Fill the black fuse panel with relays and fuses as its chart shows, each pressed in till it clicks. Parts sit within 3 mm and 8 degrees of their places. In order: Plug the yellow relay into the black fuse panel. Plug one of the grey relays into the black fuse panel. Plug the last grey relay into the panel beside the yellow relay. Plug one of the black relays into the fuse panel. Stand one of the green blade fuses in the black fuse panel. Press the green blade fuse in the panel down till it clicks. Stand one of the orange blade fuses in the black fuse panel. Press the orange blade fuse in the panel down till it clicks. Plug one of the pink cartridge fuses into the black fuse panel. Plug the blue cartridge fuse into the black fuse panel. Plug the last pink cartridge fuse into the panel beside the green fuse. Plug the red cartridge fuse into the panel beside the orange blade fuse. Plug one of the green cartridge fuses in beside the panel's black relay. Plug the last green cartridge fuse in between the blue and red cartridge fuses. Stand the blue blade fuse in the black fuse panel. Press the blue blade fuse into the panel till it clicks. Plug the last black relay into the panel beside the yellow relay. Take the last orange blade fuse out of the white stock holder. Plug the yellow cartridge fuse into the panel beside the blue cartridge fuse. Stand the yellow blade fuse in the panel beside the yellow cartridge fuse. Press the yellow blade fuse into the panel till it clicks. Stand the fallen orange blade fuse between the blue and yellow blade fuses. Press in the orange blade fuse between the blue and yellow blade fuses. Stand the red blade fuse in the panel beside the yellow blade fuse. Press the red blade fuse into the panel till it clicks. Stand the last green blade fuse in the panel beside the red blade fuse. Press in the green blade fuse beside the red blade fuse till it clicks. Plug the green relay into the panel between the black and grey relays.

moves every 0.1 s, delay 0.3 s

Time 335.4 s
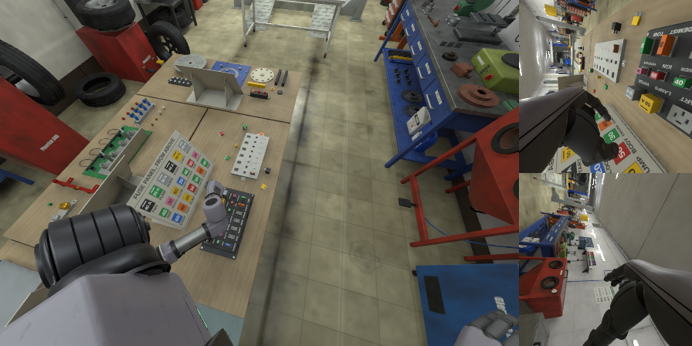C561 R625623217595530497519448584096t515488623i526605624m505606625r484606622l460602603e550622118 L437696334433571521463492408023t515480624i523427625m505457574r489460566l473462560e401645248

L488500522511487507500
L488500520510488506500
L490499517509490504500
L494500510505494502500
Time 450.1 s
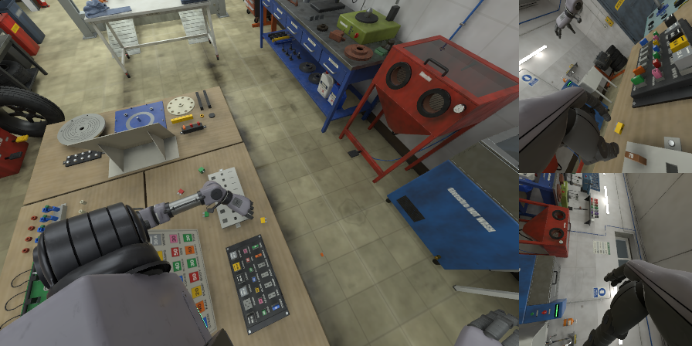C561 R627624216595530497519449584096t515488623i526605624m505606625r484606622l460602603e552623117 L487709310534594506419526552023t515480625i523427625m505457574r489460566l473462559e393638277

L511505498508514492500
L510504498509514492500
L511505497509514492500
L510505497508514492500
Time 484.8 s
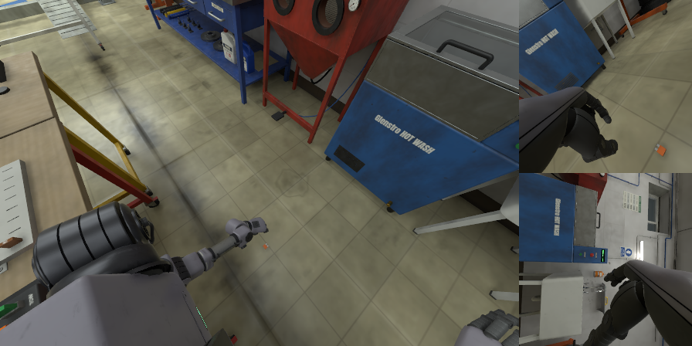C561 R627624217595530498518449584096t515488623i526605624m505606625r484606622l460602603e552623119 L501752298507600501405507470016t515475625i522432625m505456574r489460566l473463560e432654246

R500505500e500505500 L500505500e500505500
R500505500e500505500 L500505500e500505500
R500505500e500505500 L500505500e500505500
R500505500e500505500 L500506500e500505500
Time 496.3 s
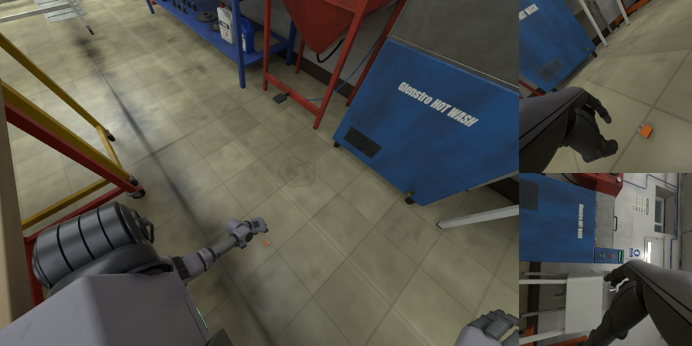C560 R627623219595530498518448584096t515488623i526605624m505606625r484606622l460602603e553622120 L501751299507600501405507469016t515475625i522432625m505456574r489460566l473463560e433653247

R500504500 L500505500e500504500
R500505500 L500505500e500505500
R500505500 L500504500e500505500
R500504500 L500504500e500504500
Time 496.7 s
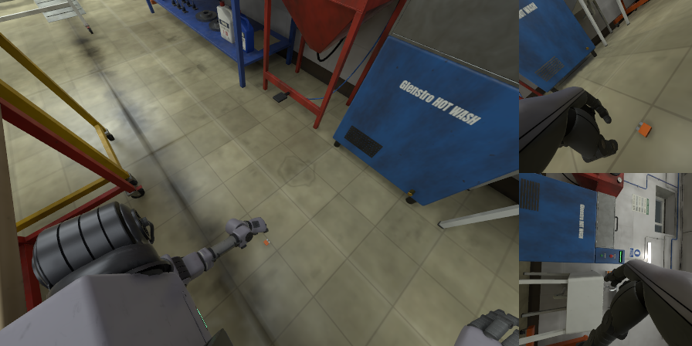C561 R628622215595530497519448584096t515488623i526605624m505606625r484606622l460602603e552621117 L503750297507600501405507471016t515475625i522432625m505456574r489460566l473463560e434652246

R500504500 L500504500e500504500
R500504500 L500504500e500504500
R500504500 L500504500e500504500
R500504500 L500504500e500504500
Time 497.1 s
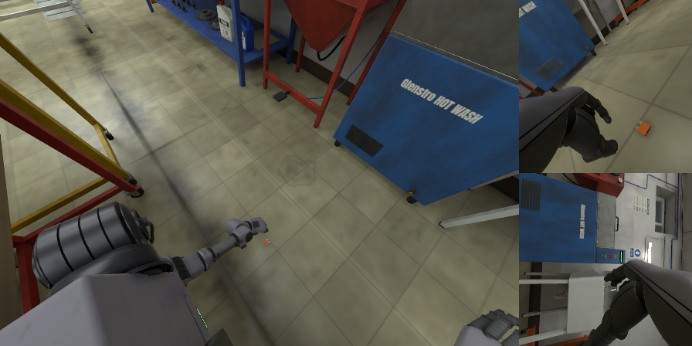C561 R631623217595530498518449584096t515488623i526605624m505606625r484606622l460602603e557622117 L505751296507600501405506469016t515475625i522432625m505456574r489460566l473463560e437653244

R500503500 L500503500e500503500
R500503500 L500503500e500503500
R500503500 L500503500e500503500
R500503500 L500503500e500503500
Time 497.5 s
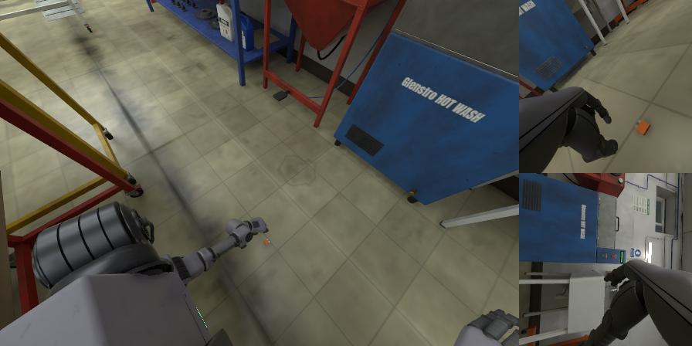C561 R626623217595530497519448584096t515488623i526605624m505606625r484606622l460602603e550622118 L501751298507600501405507470016t515475625i522432625m505456574r489460566l473463560e432653247

R500502500 L500502500e500502500
R500502500 Le500502500
R500502500 L500502500
hold
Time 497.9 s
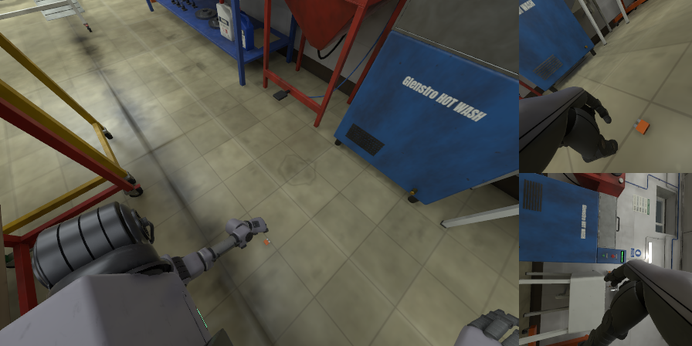C561 R626623217595530497519448584096t515488623i526605624m505606625r484606622l460602603e550622118 L501751298507600501405507471016t515475625i522432625m505456574r489460566l473463560e432653247

R500501500 L500502500
hold
R500501500
R500501500
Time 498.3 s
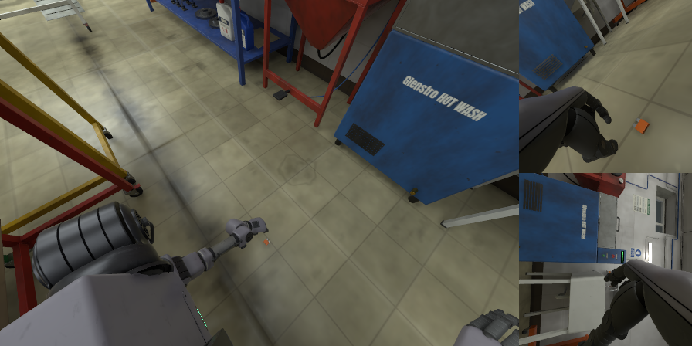C561 R626623217595530497519448584096t515488623i526605624m505606625r484606622l460602603e550622119 L501751298507600501405507470016t515475625i522432625m505456574r489460566l473463560e432653247

hold
hold
L503503497t500498500
L506506494499500499500t500494500i500503501
L509511490t500494500
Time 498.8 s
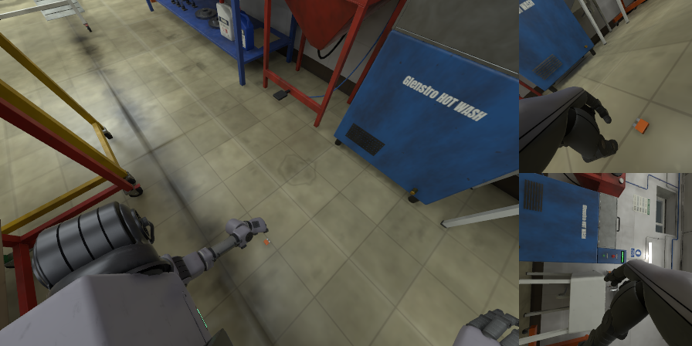C561 R626624217595530497519448584096t515488623i526605624m505606625r484606622l460602603e550623119 L501752298507600501405507470016t515475625i522432625m505456574r489460566l473463560e432653247

L511515487t500494500i500505500
L512518486t500495500i499507500
L513519487t500495500i499507500
L511519488t500495500i499507500
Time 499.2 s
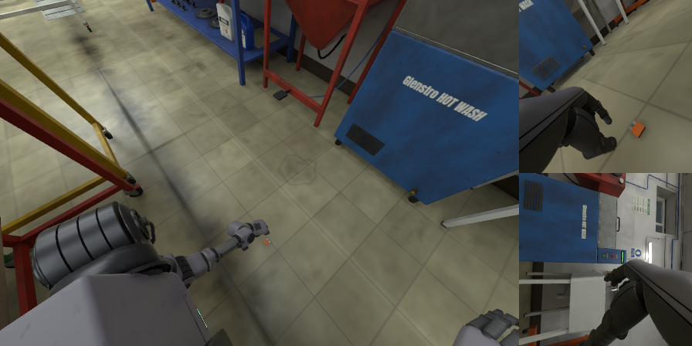C561 R626624217595530497519449584096t515488623i526605624m505606625r484606622l460602603e550623119 L503755295508600500405507470010t515470625i522434626m505456574r489460566l473463560e435653247

L508519490t500496499i499506498e517503508
L505518494t501487496i499514495m500500498r500500498l500500498e514503510
R500500500 L503515497t500498499i500503499m500500499r500500499l500500499
L501511499t501494498i500506498m500500499r500500499l500500499
